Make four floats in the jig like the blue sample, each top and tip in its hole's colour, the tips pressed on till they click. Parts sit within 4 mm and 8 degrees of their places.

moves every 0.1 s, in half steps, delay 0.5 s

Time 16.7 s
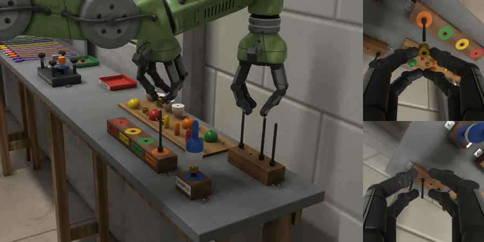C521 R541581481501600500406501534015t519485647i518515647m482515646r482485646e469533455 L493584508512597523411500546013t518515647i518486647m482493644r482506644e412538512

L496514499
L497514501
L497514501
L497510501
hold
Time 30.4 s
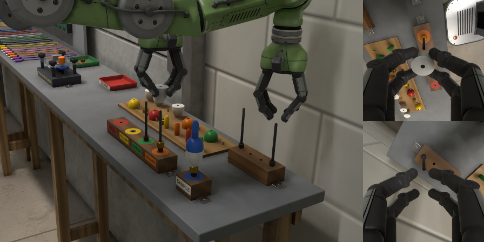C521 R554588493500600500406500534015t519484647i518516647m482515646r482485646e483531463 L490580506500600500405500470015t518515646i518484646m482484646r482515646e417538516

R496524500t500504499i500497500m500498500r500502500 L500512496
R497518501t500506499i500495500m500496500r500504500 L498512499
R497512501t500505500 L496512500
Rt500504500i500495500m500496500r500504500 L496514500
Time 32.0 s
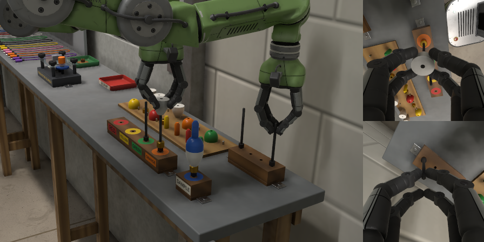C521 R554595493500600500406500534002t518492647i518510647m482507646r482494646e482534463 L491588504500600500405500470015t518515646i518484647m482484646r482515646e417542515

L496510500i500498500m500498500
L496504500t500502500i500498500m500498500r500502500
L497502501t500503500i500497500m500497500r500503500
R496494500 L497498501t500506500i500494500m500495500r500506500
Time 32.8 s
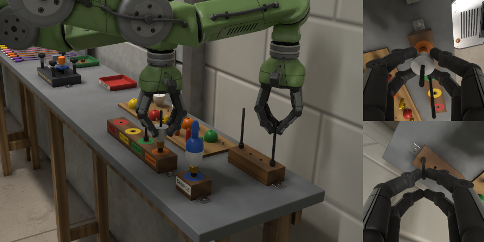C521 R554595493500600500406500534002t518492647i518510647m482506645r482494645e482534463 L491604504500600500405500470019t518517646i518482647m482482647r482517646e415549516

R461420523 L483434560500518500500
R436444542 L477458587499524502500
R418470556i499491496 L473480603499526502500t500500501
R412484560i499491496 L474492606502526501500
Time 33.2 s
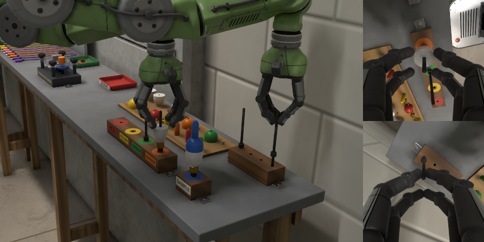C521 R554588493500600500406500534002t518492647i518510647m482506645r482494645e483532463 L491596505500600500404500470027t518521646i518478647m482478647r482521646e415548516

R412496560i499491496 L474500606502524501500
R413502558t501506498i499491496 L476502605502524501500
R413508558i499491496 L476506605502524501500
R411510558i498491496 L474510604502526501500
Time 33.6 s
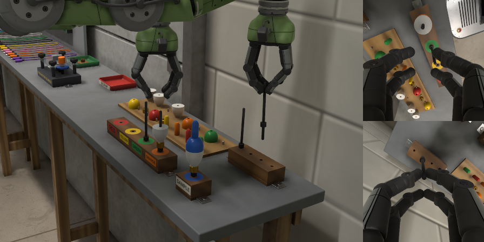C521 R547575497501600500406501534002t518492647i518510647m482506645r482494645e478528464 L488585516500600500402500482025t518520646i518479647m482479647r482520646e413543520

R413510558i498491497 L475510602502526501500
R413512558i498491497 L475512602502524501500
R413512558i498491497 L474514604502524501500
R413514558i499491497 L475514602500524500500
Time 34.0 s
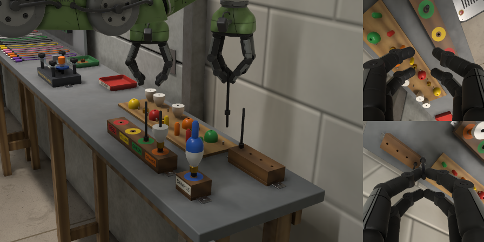C521 R527573511501600500406501534002t519492647i518509647m482506645r482494645e467531467 L482584541500600500400500503025t518520647i518479647m482479647r482520646e408542527

R415516557i499491496 L475516602502526501500
R415516557i499491496 L476518600502524501500
R415516557i499491496 L478516588502522501500
R414518556i499491497e472508521 L482512574502518501500
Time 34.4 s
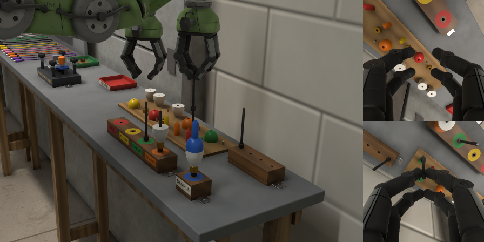C521 R508576523501600500406501534002t519492647i518510647m482506645r482494645e458535469 L476587563500600500402500521025t518520647i518479647m482479647r482520646e407541534

R414518555i499491497 L486508552503514499500
R417518553i499491496 L489504532501508498500
R426518546 L495502513
R437514540
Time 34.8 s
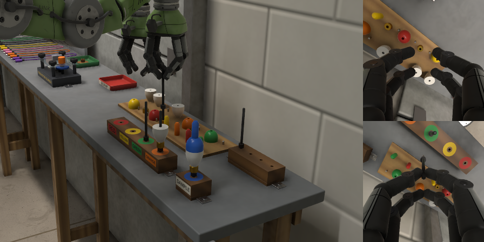C521 R490579535501600499406501534002t519492647i518509647m482506645r482494645e450538473 L471591584499600499407500538025t518520647i518479647m482479647r482520646e407541542

R455510527 L500498496502500501500
R473506515
R487502506
hold
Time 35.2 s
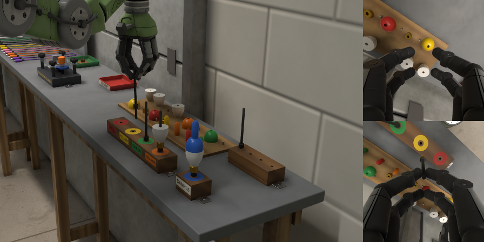C521 R473583547501600499406501534002t519492647i518509647m482506645r482494645e444540478 L468593595500600499411500546025t518520647i518479647m482479647r482520646e408540548

R499498497502500501500 L499498497
hold
hold
hold
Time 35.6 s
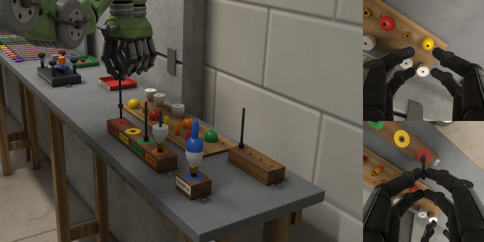C521 R464586553501600499406501534002t519492647i518509647m482506645r482494645e441541481 L468593595500600500411500546025t518520647i518479647m482479647r482520646e408540548

R500498496 L500498496
R500498494 L502498494
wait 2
Le499482497
Le499484497
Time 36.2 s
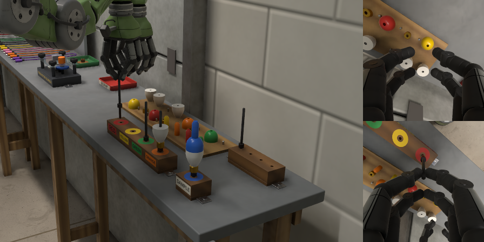C521 R464586553500600500406500534002t519492647i518509647m482506645r482494645e441542481 L468593595500600500411500546025t518520647i518479647m482479647r482520646e408540548

hold
hold
R501504498
R502508501
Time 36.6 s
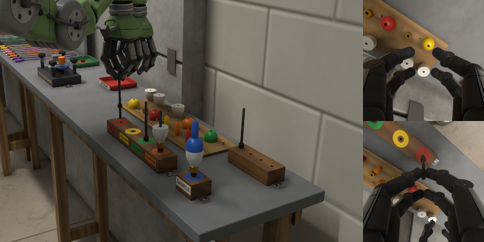C521 R464586552500600500406500534002t519492647i518509647m482506645r482494645e441542481 L469593595500600500411500546025t518520647i518479647m482479647r482520646e408540548

R500510500
R501510498
R499512497
R499514497
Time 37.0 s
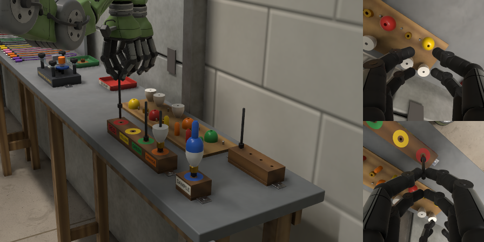C521 R464586552500600500406500534002t519492647i518509647m482506645r482494645e441542481 L469593595500600500411500546025t518520647i518479647m482479647r482520646e408538548

hold
R500502496
hold
hold
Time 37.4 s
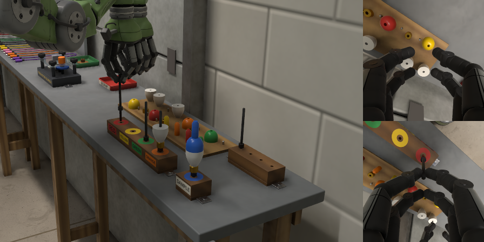C521 R464588553500600500406500534002t519492647i518509647m482506645r482494645e441543481 L469593595500600500411500546025t518520647i518479647m482479647r482520646e408538548

R499512497 L497498497
R500524496t500505498i500494498m500497499r500503499
R500524496t500502499i500498499m500499499r500501499
R501516496t500499500i500501500m500501500r500499500
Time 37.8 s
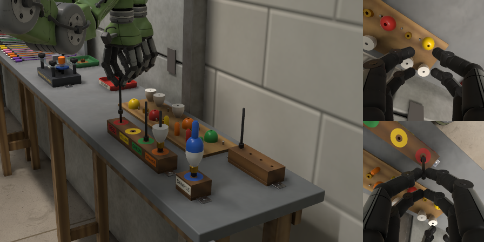C521 R464590553500600500406500534002t519492647i518509647m482506645r482494645e441544481 L469593595500600500411500546025t518520647i518479647m482479647r482520646e408538548

R500508496t500498500i500501500m500501500r500499500
R500504496t500498500i500501500m500502500r500498500
R499504497t500498500i500502500m500503500r500497500
R499498497t500494499i500505499m500506500r500494500
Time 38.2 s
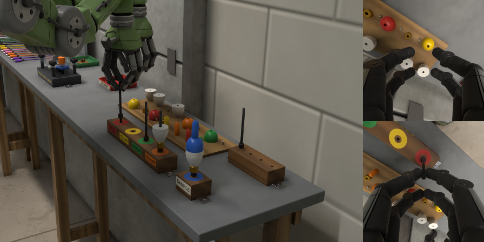C521 R464593553500600500406500534002t519492647i518510647m482507645r482494645e441545480 L469593595500600500411500546025t518520647i518479647m482479647r482520646e408538548

R499472497t500495500m500506501r500494501
R501442496 L500500496
R513422490i500501500m500503501r500497501 L507514492506500496500
R527418480 L516530487514500492500
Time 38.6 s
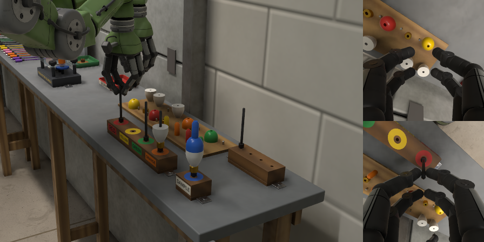C521 R465595552500600500406500534006t519490647i518511648m482508646r482492645e441546480 L469593595500600500411500546025t518520647i518479647m482479647r482520646e408538548

R556438466 L523546481520500488500
R582462455 L526552478522500487500
R596486447 L526550478521500489500
R598498448 L524544482519500490500
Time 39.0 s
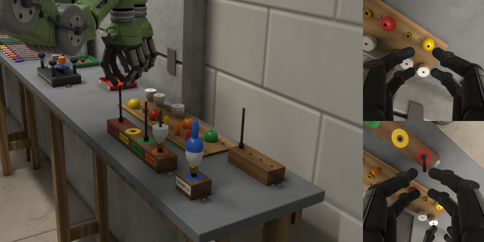C521 R465588552500600500406500534015t519484647i518516647m482514646r482486646e441544480 L469594595500600500411500546025t518520647i518479647m482479647r482520646e408538548

R598506448 L516532487514502491500
R596510447 L508520490509502493500
R593514448 L502508494
R592516450
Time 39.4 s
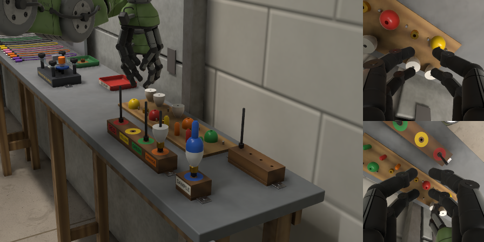C521 R478576546500600501406500534015t519484647i518516647m482515646r482485646e445537479 L474604592507599514411500546025t518520647i518479647m482479647r482520646e405545542

R593518448
R593520448
R593522448e550490492
R591522450e550486492
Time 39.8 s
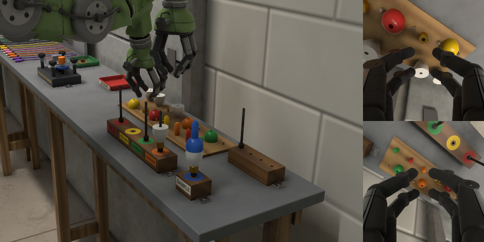C521 R499578535499600500406499534015t519484647i518516647m482515646r482485646e454536476 L478610590512597523411500546025t518520647i518479647m482479647r482520646e403550538

R582520455 L499500497
R568518462
R547512473
R528506483
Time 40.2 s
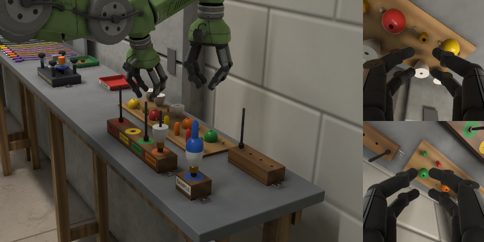C521 R520583525499600500406499534015t519484647i518515647m482515646r482485646e463536474 L478610590512597523411500546025t518520647i518479647m482479647r482520646e402550538

R512502492
R503498497
hold
L498498499
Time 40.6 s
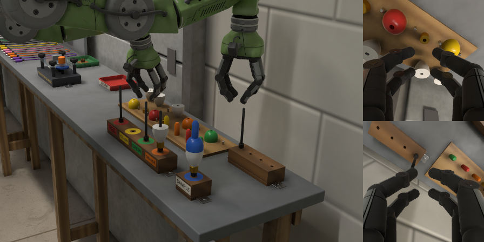C521 R537587517499600500406499534015t519484647i518515647m482515646r482485646e473534472 L478610590512597523411500546025t518520647i518479647m482479647r482520646e402551538

hold
hold
R496498500 L497498501
hold
R496498500
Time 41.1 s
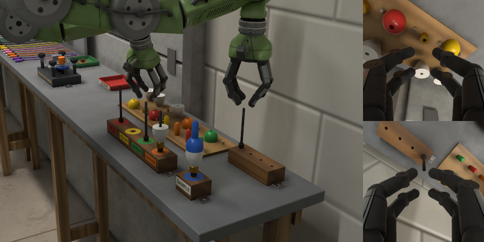C521 R540588515500600500406500534015t519484647i518515647m482515646r482485646e476533472 L478610590512597523411500546025t518520647i518479647m482479647r482520646e402551538

L498500499
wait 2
R499512497 L498498499
R499524497
R496530499
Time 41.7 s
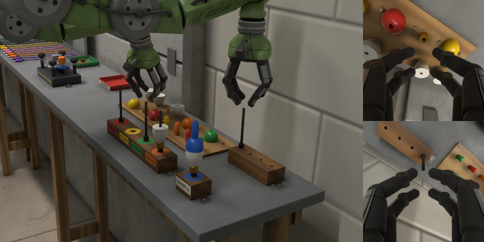C521 R539588516500600500406500534015t519484647i518515647m482515646r482485646e476533472 L478610590512597523411500546025t518520647i518479647m482479647r482520646e402551538

R498526499t499504500i500497500m500497500r500502500
R496520499t499506500i500495500m500495500r500505500
R498512499t500506500i500495500
Rt500506500i500494500m500495500r500505500
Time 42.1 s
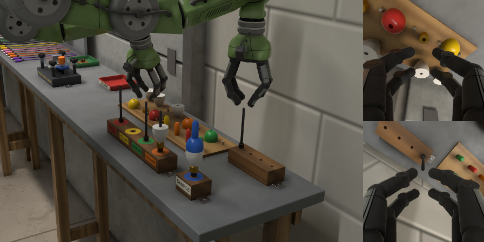C521 R539589516500600500406500534015t519484647i518515647m482515646r482485646e476533472 L478610590512597523411500546025t518520647i518479647m482479647r482520646e402551538

Rt500506500i500494500m500495500r500505500
Rt500501499i500499499m500495500r500505500
Rm500495500r500505500
Rt500506497i500492497m500496498r500503498
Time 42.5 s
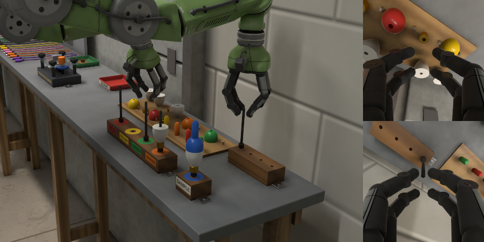C521 R540595516500600500406500534010t518487647i518513647m482513647r482487647e475536472 L478610590512597523411500546025t518520647i518479647m482479647r482520646e402551538

Rt500509497i500488496m500493496r500507496
R499494497
R497470497
R496442499
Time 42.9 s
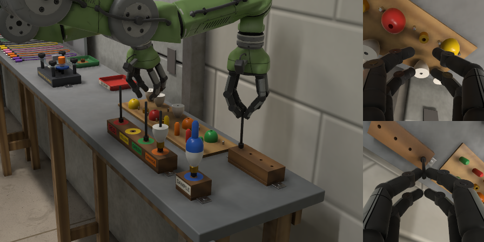C521 R539595516500600500406500534003t518492648i518511648m482508647r482492647e475536472 L478610590512597523411500546025t518520647i518479647m482479647r482520646e402551538

R491420501
R478414506
R446436518
R414468529
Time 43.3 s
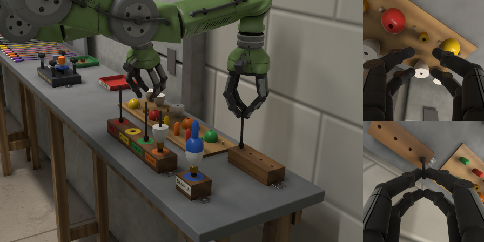C521 R540595516500600500406500534001t518493647i518510647m482506646r482494646e475536472 L478610590512597523411500546025t518520647i518479647m482479647r482520646e402551538

R396494535
R394504536
R396512536
R396514536
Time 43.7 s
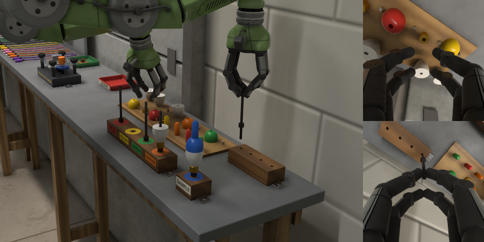C521 R538581516501600501406500534001t518493647i518510647m482506646r482494646e475531472 L478610590512597523411500546025t518520647i518479647m482479647r482520646e402551538

R396518535
R396518535
R399520533
R401520534
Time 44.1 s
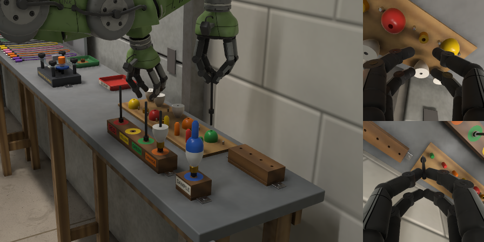C521 R519577523501600501406501534001t518493647i518510647m482506646r482494646e463534472 L478610590512597523411500546025t518520647i518479647m482479647r482520646e402551538

R409520529
R424516524
R446512518
R466506510
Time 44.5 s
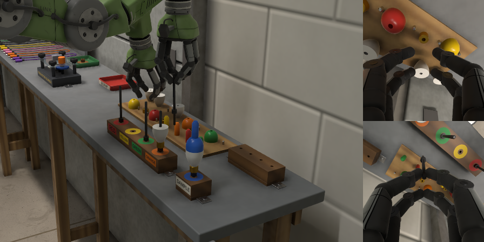C521 R497581530501600500406501534001t518493647i518510647m482506646r482494646e451540471 L478610590512597523411500546025t518520647i518479647m482479647r482520646e403550538

R483502504
hold
hold
hold
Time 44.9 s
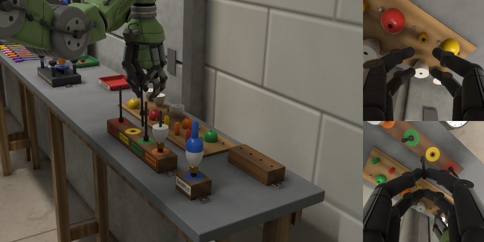C521 R478585536501600500406501534001t518493647i518510647m482506646r482494646e443544470 L477610590512597523411500546025t518520647i518479647m482479647r482520646e403550538

hold
hold
hold
R500498496
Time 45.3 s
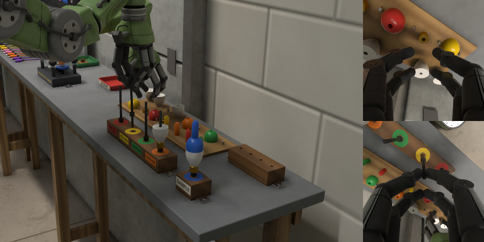C521 R473586538500600500406500534001t518493647i518510647m482506646r482494646e442545470 L478610590512597523411500546025t518520647i518479647m482479647r482520646e403550538

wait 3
R498502499 L499516497
R499506502 L499534497
R500510500 L499542497
R498512499 L499538497t500496500i500503500m500503500r500498500
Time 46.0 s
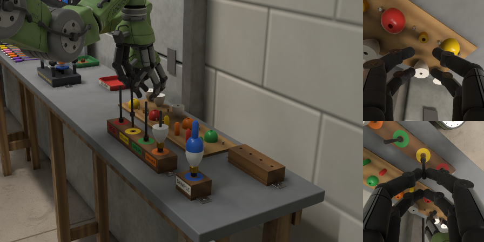C521 R474586538500600500406500534001t518493647i518510647m482506646r482494646e442545470 L478610590512597523411500546025t518520647i518479647m482479647r482520646e403550538

R499514497 L498528499t500494500i500505500m500505500r500495500
R499514497 L498516499t500494500i500505500m500505500
R499508497 Lt500494500i500505500m500505500r500495500
Lt500499500i500502500m500505500r500495500
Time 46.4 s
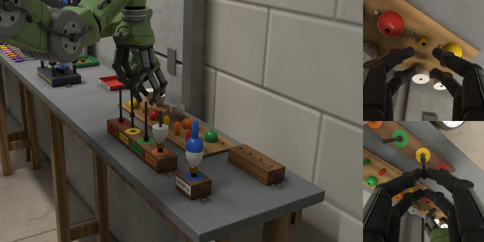C521 R473586538500600500406500534001t518493647i518510647m482506646r482494646e442545470 L478614590512597523411500546025t518520647i518479647m482479647r482520646e403551538

Li500500499m500505500r500495500
Lt500495498i500506498m500504499r500497499
R499502497 Lt500492497i500510497m500506497r500494497
R499512497e503500499 Li500510497
